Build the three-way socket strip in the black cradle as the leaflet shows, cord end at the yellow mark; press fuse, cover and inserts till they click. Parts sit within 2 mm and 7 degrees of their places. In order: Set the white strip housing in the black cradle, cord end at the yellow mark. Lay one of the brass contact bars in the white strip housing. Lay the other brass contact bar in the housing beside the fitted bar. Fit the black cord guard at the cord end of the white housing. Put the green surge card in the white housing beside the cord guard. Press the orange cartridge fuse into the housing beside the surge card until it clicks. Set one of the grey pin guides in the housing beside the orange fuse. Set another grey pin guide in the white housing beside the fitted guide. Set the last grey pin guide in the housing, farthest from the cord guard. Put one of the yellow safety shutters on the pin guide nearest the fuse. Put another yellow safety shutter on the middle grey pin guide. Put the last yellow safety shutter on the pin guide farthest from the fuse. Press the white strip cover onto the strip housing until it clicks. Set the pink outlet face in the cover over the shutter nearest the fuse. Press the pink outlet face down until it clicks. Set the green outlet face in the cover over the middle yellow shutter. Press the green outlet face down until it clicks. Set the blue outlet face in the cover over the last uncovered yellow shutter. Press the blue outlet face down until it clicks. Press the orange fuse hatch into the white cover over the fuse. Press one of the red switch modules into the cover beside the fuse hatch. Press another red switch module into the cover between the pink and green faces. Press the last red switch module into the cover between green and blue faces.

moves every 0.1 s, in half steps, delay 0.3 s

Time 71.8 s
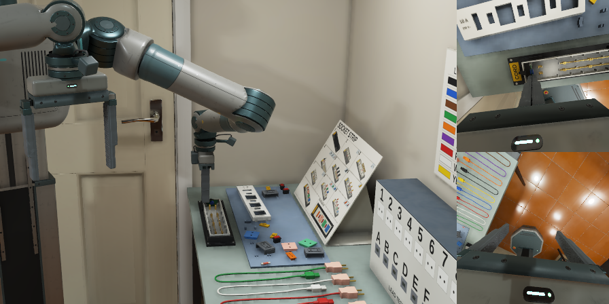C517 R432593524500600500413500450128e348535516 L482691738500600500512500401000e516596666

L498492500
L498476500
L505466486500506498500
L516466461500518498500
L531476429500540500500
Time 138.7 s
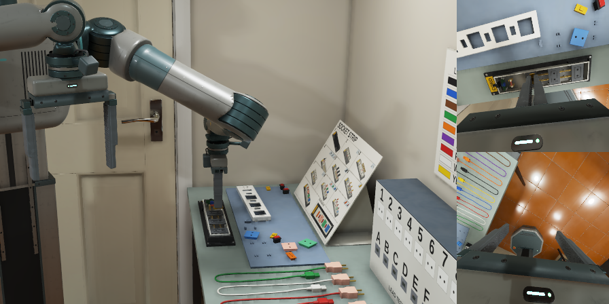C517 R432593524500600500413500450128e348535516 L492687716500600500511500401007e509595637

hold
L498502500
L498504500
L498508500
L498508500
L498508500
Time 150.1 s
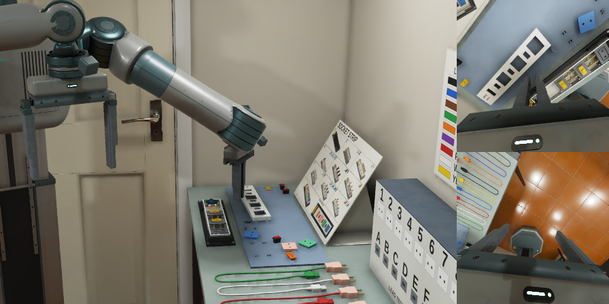C517 R432593524500600500413500450128e348535516 L509686732500600500455500411015e509606651

L564496625501578498500
L562498623501572498500
L561500617501564498500
L554504606501552498500
L546508590501540498500e480494607
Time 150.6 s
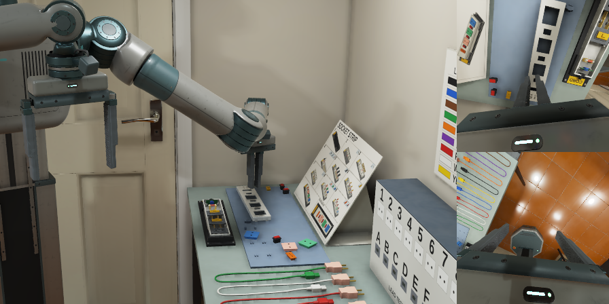C517 R432593524500600500413500450128e348536516 L524686760499600499410499456015e508613678

L532510564501526496500e480500581
L517508535e484504545
hold
hold
L498498500
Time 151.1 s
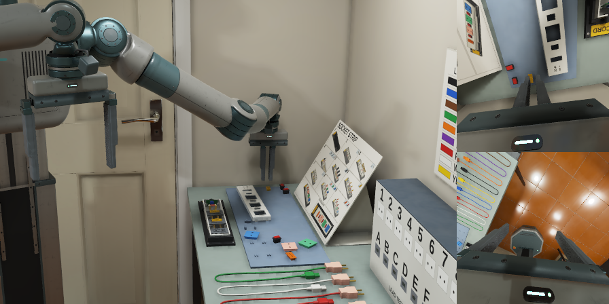C517 R432593524500600500413500450128e347536516 L534687780499600500400499490015e504612703

L498498500500500500500
hold
hold
L499506502500498500500
L498514500500496500500e489514505
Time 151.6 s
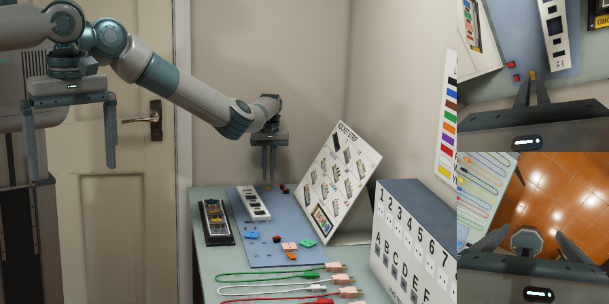C517 R432593524500600500413500450128e347536516 L536688783500600500400500494015e503612705

L498524500500494500500e483522508
L498528500e480526509
L498528500e480524509
L499522502e480520509
L498518500e481518508
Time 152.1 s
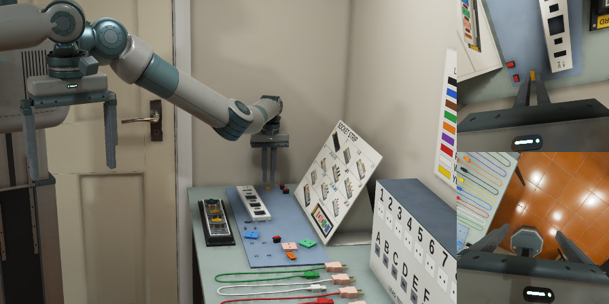C517 R432593524500600500413500450128e348536516 L536690783500600500400500492015e502614706

L498512500e483516506
hold
hold
hold
hold
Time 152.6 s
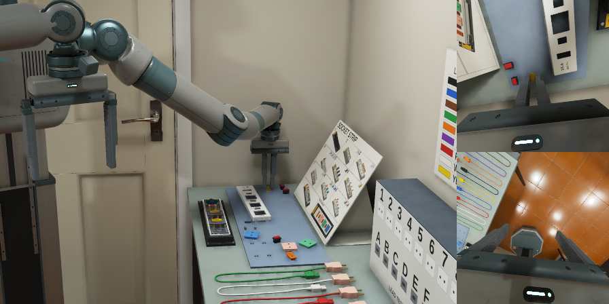C517 R432593524500600500413500450128e348536516 L536695783500600500400500491015e498618708

L498498500500500500485
hold
hold
hold
L495484497500498500500
L494460491500496500500
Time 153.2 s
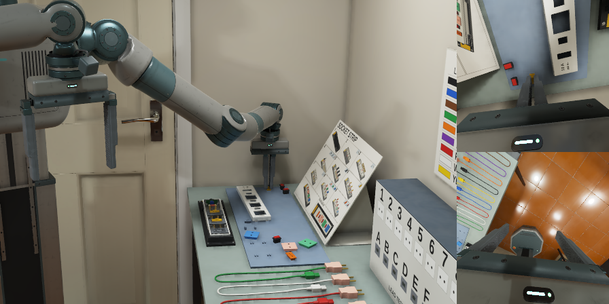C517 R432593524500600500413500450128e348536516 L536695783500600500400500491007e497619708

L484442469500486500500
L470440433500474500500
L456454399500462500500
L446470377500452500500
L443484370498444500500
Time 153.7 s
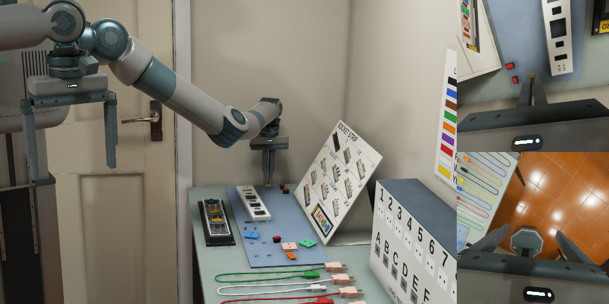C517 R432593524500600500413500450128e348536516 L535689780500600500401500487007e499619705

L442494368498438500500
L442498368498434500500
L442500366498432500500
L442498366498430500500
L442498366499430502500
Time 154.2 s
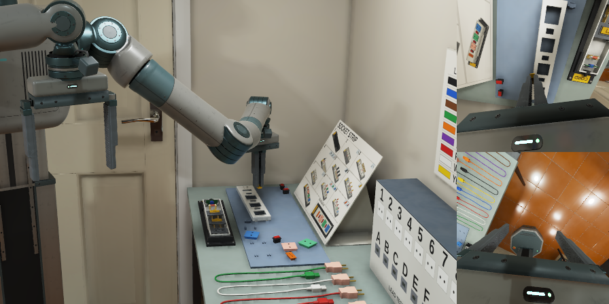C517 R432593524500600500413500450128e348536516 L525685756501600501412501453007e501622677

L442498366499428502500
L442498368499428502500
L440498368498430500500
L441498370498432500500e471444367
L440498368498436500500
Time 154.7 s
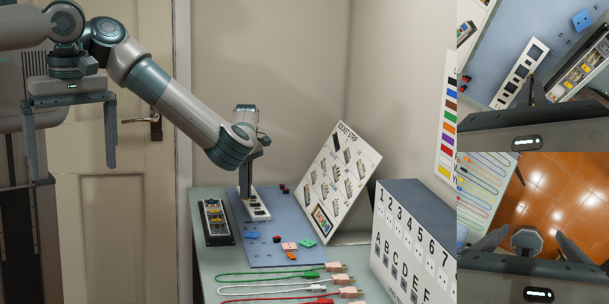C517 R432593524500600500413500450128e348535516 L513685728500600501445501416007e500617648

L442500368499440502500
L445500371500446500500
L449502380500452500500
L454506400500462500500
L463514422499474502500
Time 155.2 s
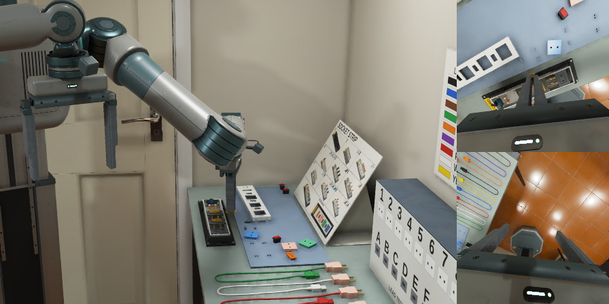C517 R432593524500600500413500450128e348535516 L502685701500600500489500401007e495605621

L476516450499486502500
L485512473
L494504491500498500500e485500487
hold
hold
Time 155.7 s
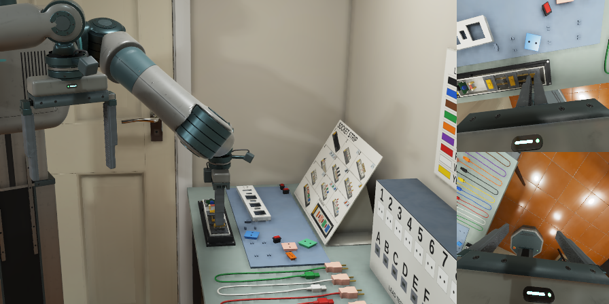C517 R432593524500600500413500450128e348535516 L494687683500600500511500401007e486594604

L498498500
hold
L500502500
L500506500
L499508502
L499508502
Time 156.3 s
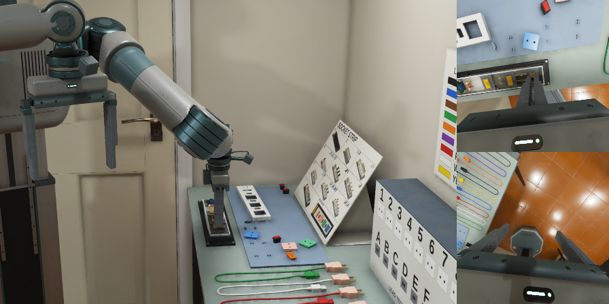C517 R432593524500600500413500450128e348535516 L494688682500600500512500401007e485595603

L499508502
L498508500
L498506500
hold
hold
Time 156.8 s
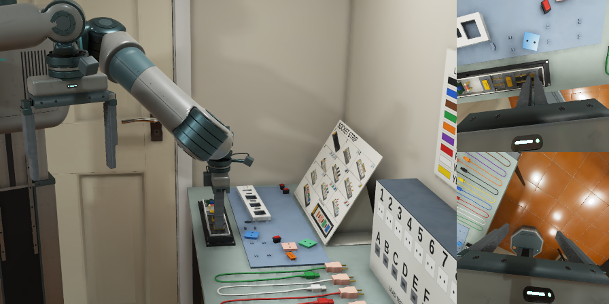C517 R432593524500600500413500450128e348535516 L494689683500600500512500401007e485596603

L498500500500500500540
L498500500500500500540
L498500500500500500540
L498498500500500500524
hold
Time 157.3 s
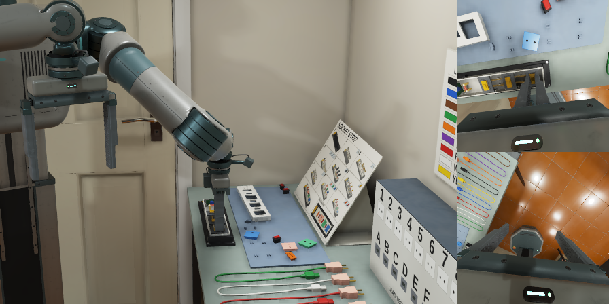C517 R432593524500600500413500450128e348535516 L494690682500600500512500401027e484596603

hold
L497494503
L497482503
L499468506
L510466524500510498500
L522472548500524498500
